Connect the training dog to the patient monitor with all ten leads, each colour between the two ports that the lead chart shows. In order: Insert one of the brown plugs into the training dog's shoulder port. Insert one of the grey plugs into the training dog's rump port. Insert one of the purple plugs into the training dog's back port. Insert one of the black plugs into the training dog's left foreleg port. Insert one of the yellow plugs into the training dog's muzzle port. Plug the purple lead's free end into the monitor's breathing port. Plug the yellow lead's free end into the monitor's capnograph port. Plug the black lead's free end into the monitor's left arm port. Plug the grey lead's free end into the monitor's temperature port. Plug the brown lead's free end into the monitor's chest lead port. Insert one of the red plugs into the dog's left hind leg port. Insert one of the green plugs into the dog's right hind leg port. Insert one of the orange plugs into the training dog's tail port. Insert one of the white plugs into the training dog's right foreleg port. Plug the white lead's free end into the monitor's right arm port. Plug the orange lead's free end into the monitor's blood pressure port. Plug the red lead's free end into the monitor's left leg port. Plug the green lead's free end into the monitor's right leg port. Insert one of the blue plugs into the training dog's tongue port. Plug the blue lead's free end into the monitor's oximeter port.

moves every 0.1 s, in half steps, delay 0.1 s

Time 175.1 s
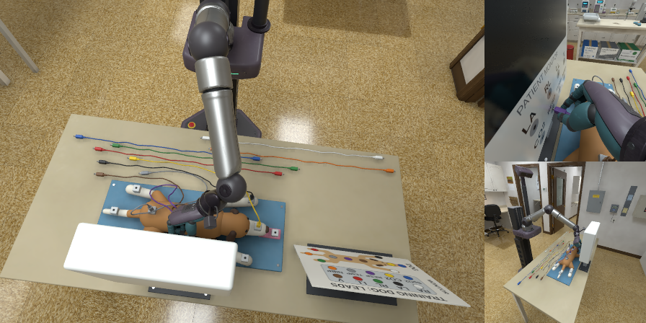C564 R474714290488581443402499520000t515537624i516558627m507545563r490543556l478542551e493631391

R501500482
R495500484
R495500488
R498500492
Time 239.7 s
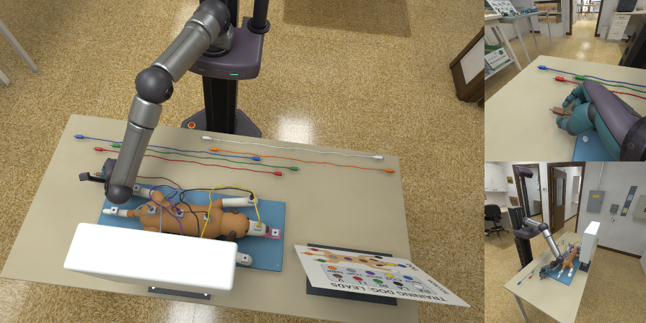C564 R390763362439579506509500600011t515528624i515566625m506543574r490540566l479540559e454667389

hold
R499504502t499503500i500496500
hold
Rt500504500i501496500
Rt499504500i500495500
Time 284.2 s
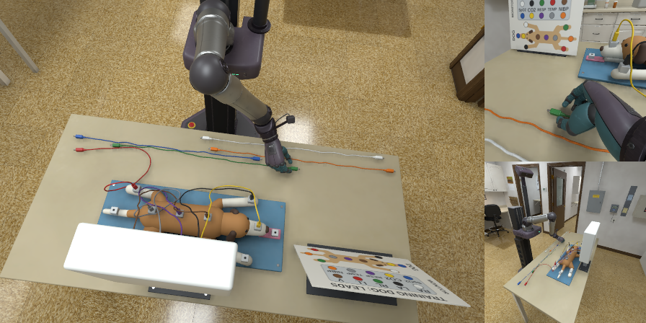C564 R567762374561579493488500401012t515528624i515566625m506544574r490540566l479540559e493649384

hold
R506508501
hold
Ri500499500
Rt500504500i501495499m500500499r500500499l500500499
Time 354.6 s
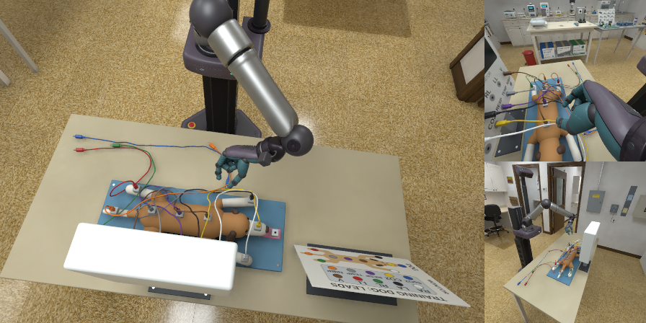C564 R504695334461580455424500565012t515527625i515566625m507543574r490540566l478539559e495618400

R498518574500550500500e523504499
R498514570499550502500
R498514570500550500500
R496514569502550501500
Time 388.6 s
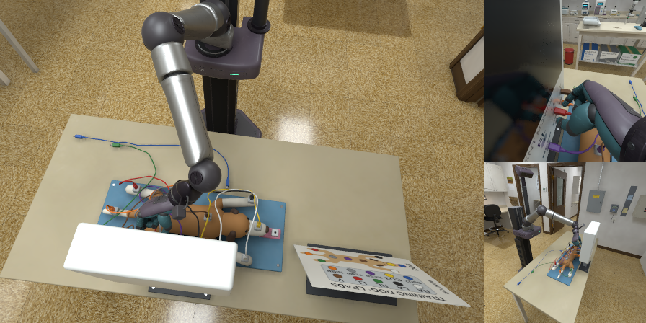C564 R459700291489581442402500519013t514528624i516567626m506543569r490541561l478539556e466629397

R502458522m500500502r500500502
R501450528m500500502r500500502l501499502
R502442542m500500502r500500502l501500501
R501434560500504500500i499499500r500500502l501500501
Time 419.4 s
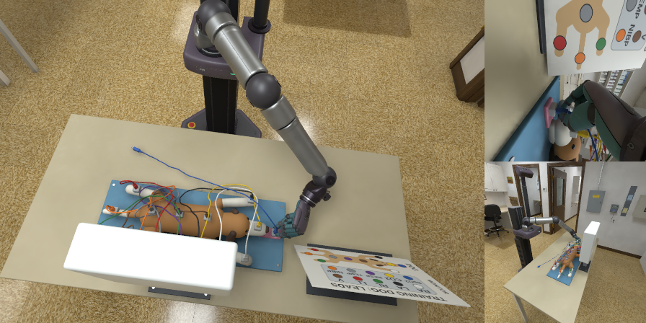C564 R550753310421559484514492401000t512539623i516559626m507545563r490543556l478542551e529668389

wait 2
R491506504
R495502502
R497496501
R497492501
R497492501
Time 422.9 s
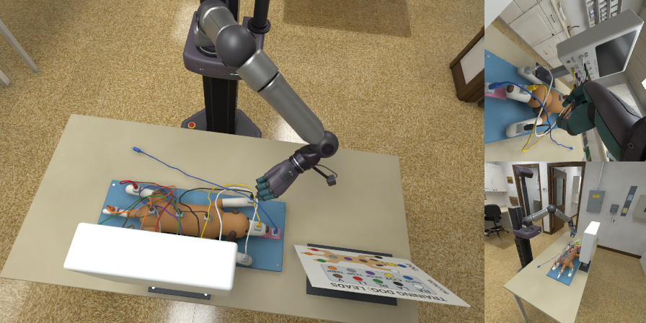C564 R528716334453588509438474426012t515528624i515566626m506543574r490540566l478539560e504629394

R375496568466574479500
R377498569466576483500
R380498568466576488500
R383500568465576492500
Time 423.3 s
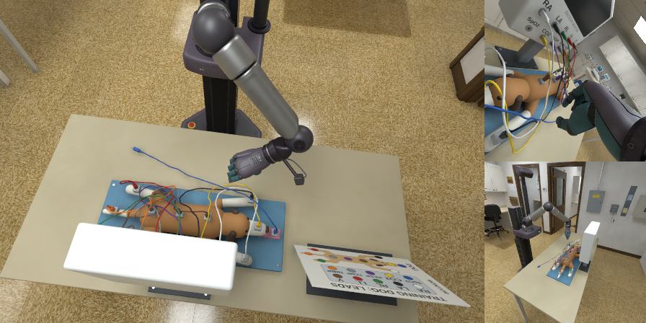C564 R509716344468594508411472464012t515528624i515566626m506543574r490540566l478539560e491622397

R384500566466578495500
R385500567466578495500
R385500567465578497500
R388500566467576502500
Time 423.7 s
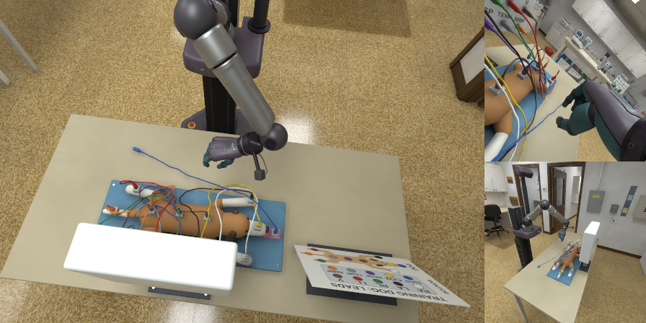C564 R491716354473596501404473510012t515528624i515566626m506543574r490540566l478539560e482617402

R391500565467578507500
R394500563469578510500
R397500562468578512500
R397504562470576513500
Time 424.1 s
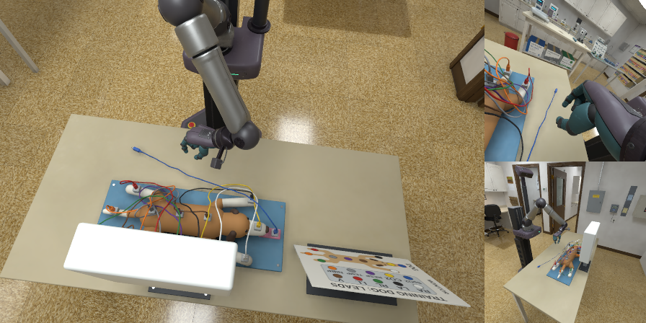C564 R473716364469595495420477555012t515528624i515566626m506543574r490540566l478539560e475614407

R398510560472576514500
R401530559472576517500
R402552558475576520500
R404572557477576524500
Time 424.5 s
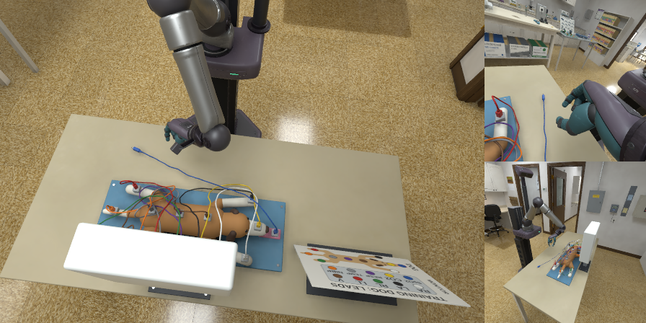C564 R455719374459591495453484587012t515528624i515566626m506543574r490540566l478539560e468614408

R405584555478576527500
R406590553478574527500
R406594553481572526500
R415604547484560521500
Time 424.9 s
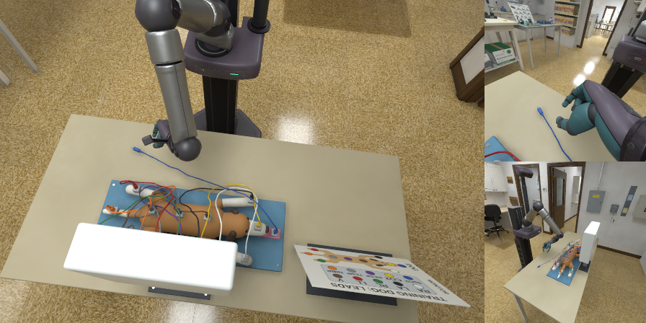C564 R439733383446584505497492600012t515528624i515566626m506543574r490540566l478539560e460624403

R429610538487546516500
R449606526491528511500
R466592516
R483560509
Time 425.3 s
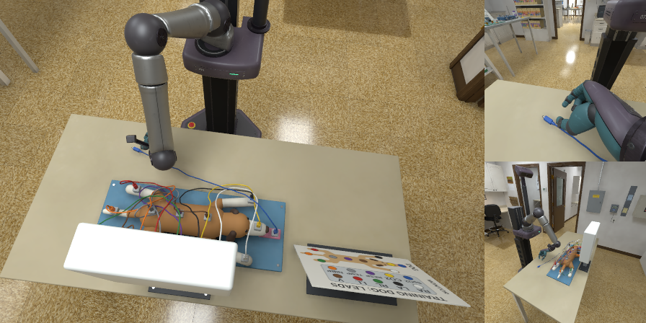C564 R428750389440579515523499597012t515528624i515566626m506543574r490540566l478539560e453638398

R494530503
R499508502498500499500
hold
R501500503
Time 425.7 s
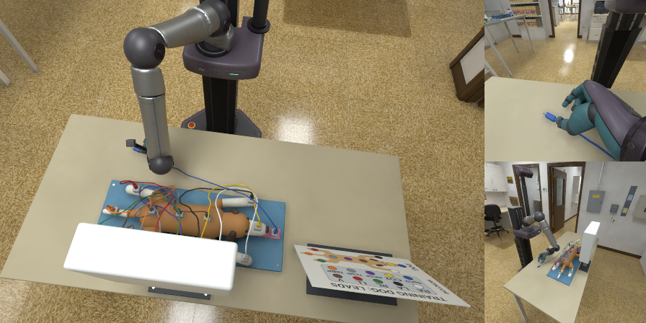C564 R426756390440579514524500597012t515528624i515566626m506543574r490540566l478539560e452641397

hold
R495502497500502500500
R485508490500506500500
R478516490500508500500
R478520495
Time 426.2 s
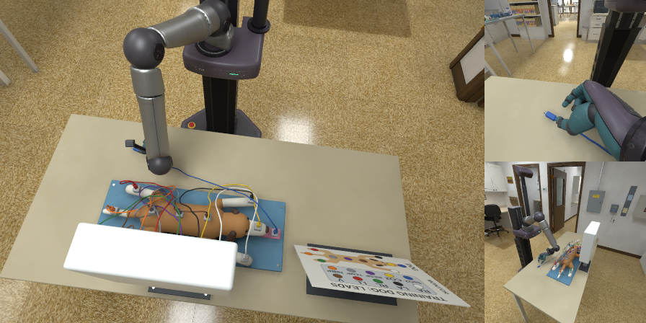C564 R425757389441579516525500597012t515528624i515566626m506543574r490540566l478539560e451643396

R478522502
R481524505
R480524507
R482524508
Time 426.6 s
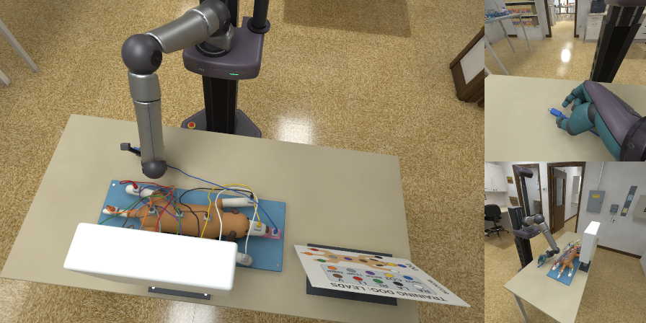C564 R421761388441579517527500596012t515528624i515566626m506543574r490540566l478539560e449647396

R485520506
R491512504
hold
Rt499500500
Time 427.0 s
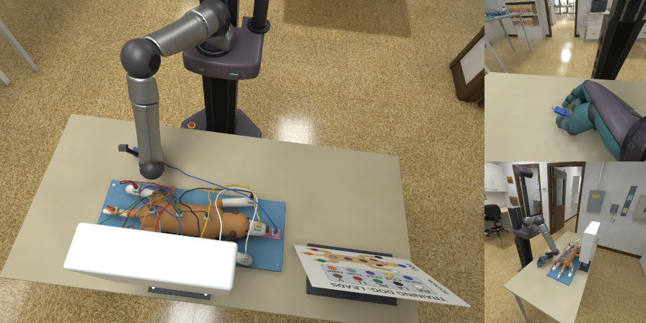C564 R419763389441579517527500596012t516528624i515566626m506543574r490540566l478539560e448649396

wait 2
Rt499504500i500495500
hold
Rt499504500i500494500
Rt499504500i500493500
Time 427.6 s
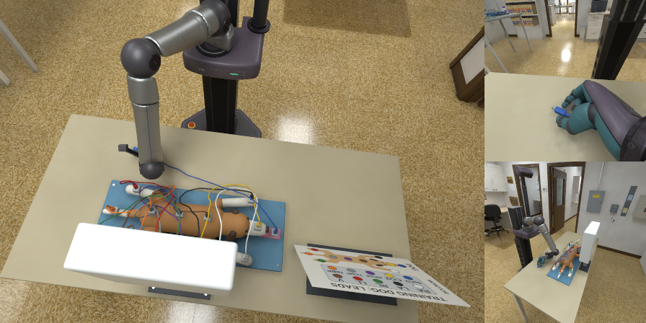C564 R419763389441579517527500596007t516531624i516563626m506543574r490540566l478539560e448649396

Rt499504500i500493500
Rt499504500i501492499
Rt500501500i501493499
Rt500506498i502490497m500500499l501500499
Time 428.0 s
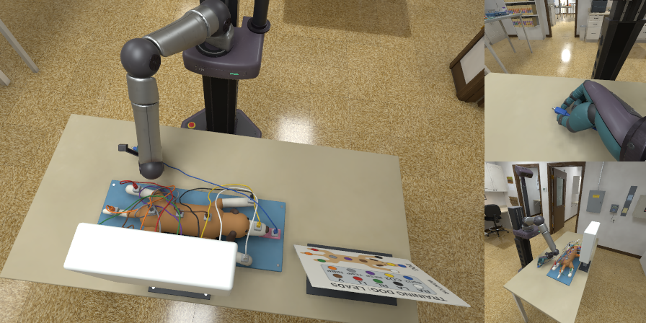C564 R419763389441579517527500596002t516533625i516559627m506543574r490540566l478539560e448649396

Rt500513495i502485494m500500497r500500497l501500497
Rt501518494i503481492
Rm500500497r500500497
Rm500500497r500500497l501501497
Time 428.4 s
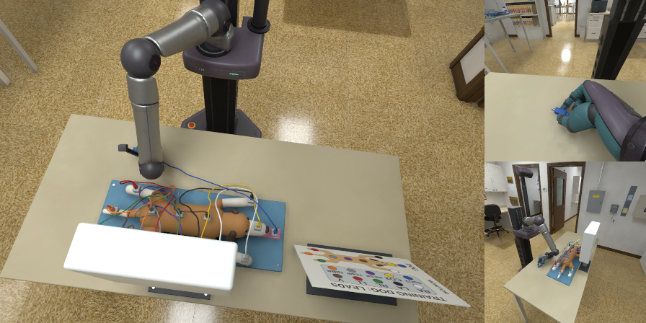C564 R419763389441579517527500596001t516534624i516557626m506543571r490540563l479539557e448649396

Rm500500497
Rt500517494m500500497r500500497
R499498502m500500497r500501497l500500498
R499486502
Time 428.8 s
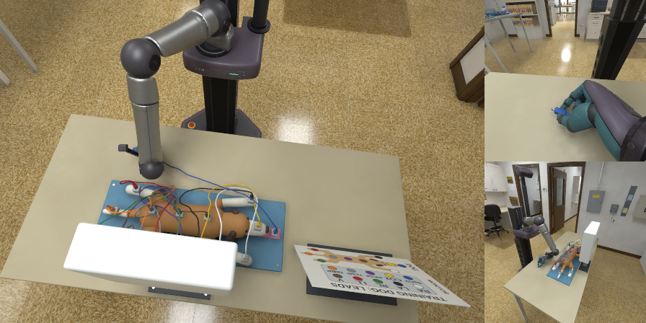C564 R419763389441579517527500596001t516534624i516557626m506543567r490540560l479540554e448649396

R499468502m500500497r500501497l500500498
R502444501t501512496i502487495m500500497l500501498
R506420497500498500500t502507498i501491497r500501498
R517394491500494500500t502508498m500501498l500501499
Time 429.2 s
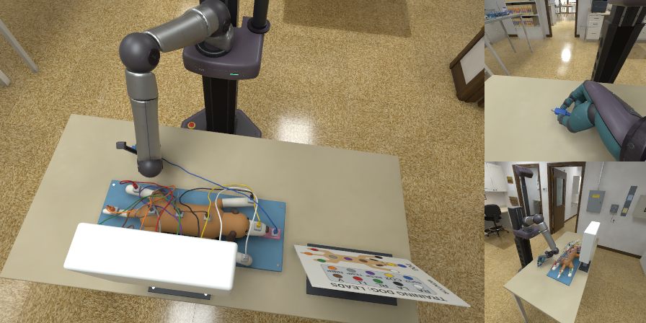C564 R419756389441579516527500596001t515534624i516557626m507544564r490541557l478541552e449642398

R526378482500488500500r500502500
R538370473500484500500m500501500
R546368466500480500500t502510497
R551368462502478501500t502512496i502489496r499501499
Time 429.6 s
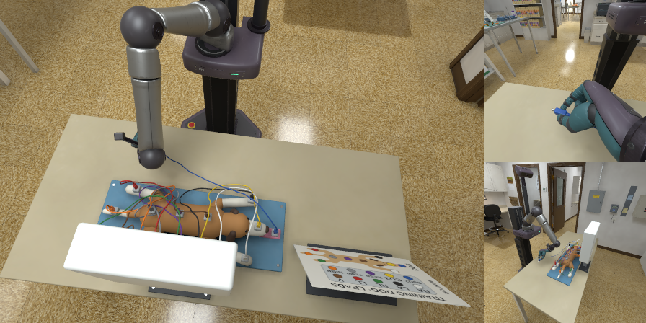C564 R425733384440579510517500599002t515534624i516557626m507545564r490543557l478541551e455627404

R551370462502476501500t502513496i502487496m500500499
R549370461502476501500t502514496i502485495l500501500
R551372462500476500500t503516495i503483494
R552372460500476500500t503517494i503482493
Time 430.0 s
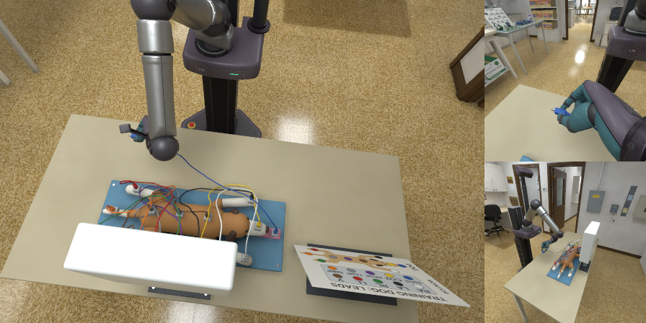C564 R433714377439579503505500600001t515534624i516557626m507545563r489543556l478542551e463614410

R561386452501474498500
R574410440501466498500
R590440429500460500500
R601468421500454500500
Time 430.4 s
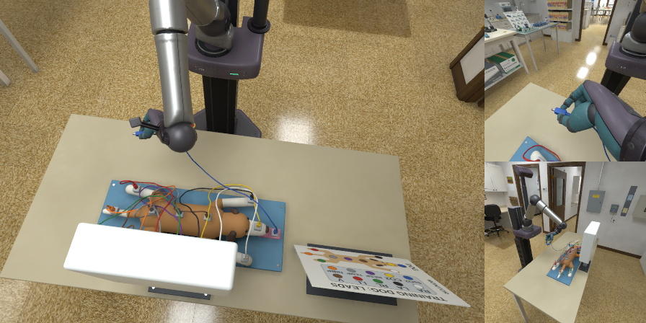C564 R444698367440580492487500599001t516535624i516557626m507545563r489543556l478542551e471608414

R606486417500452500500t502512496i502487495
R607496415500450500500t502507498i502491497
R608498413500450500500
R607500415500450500500m500500501
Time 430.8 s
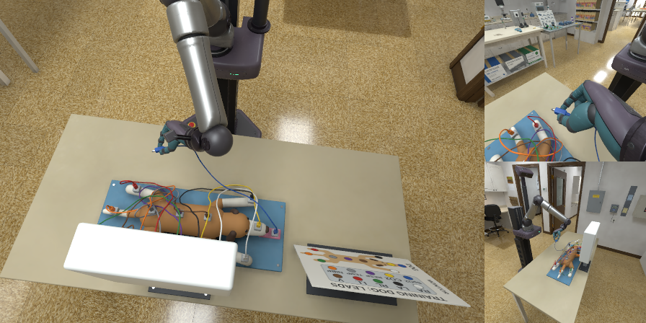C564 R462696352445580476460499592002t516534624i516557626m507545563r489543556l478542551e479610409

R607500415500450500500i501491497
R605498414500450500500t501509498i501490497
R605498414499448497500
R606498412499448497500t501510497
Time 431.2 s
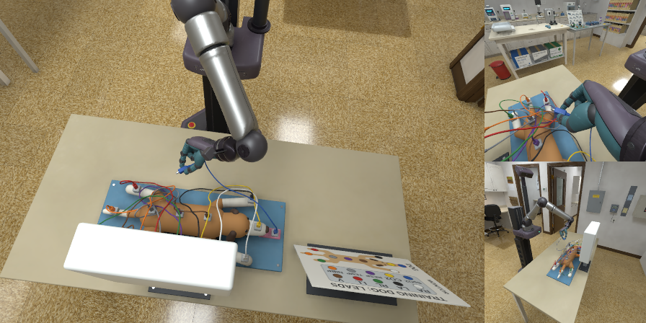C564 R480696337454580462436499577002t516534624i516557626m507545563r489543556l478542551e487614404

R606498412499448497500t502511497i502489496
R605500414500450500500t502513496i502487495m500500499
R603502413500450500500t502514495i502485494
R603508413498450499500t502516495i502484494
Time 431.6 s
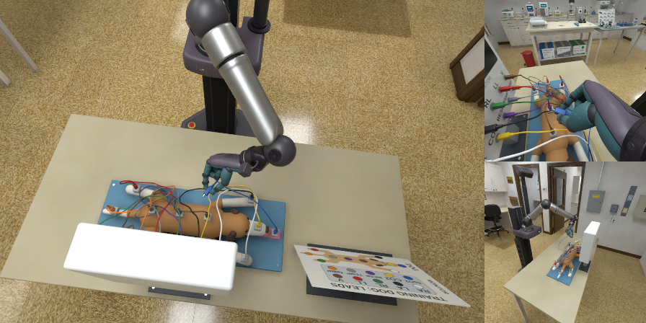C564 R499696322467581451417499555002t516534624i516557626m507545563r489543556l478542551e495620399

R602512410498448499500t503518494i503482493
R602518410499448497500
R583536416498454499500
R550564422498464499500
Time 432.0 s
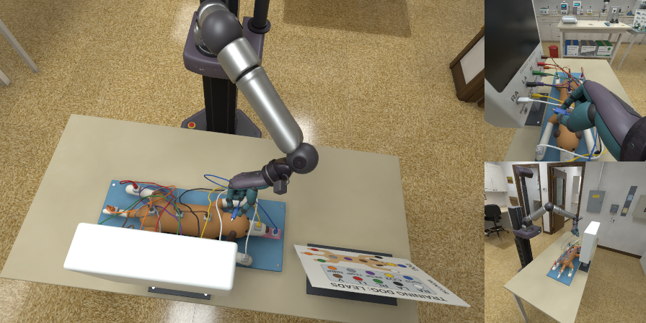C564 R516700306483581444404500529001t516534624i516557626m507545563r489543556l478542551e502628394

R499582436498476499500
R445580447
R412562456498494499500
R404538463
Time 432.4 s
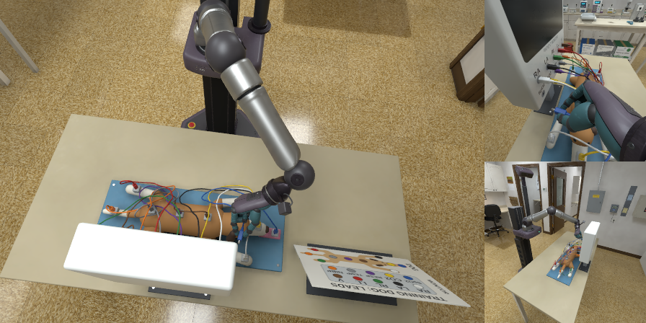C564 R512712296489581442402500519001t516534624i516557626m507545563r489543556l478542551e501636389

R424520472
R454506484t500514495i503483493
Rt500509497i502488496
Rt500508498i502490497
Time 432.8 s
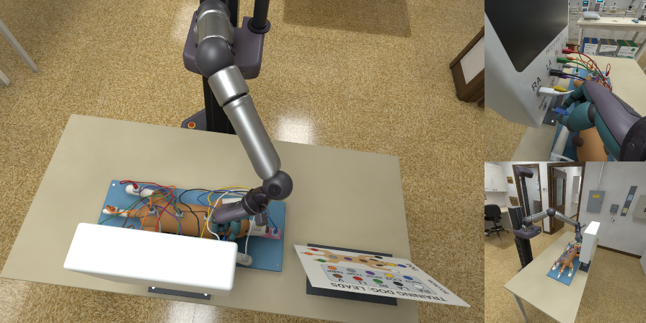C564 R503715292489581442402500519002t515534624i516556626m507545563r489543556l478542551e496638388

hold
Rm500500501
hold
hold
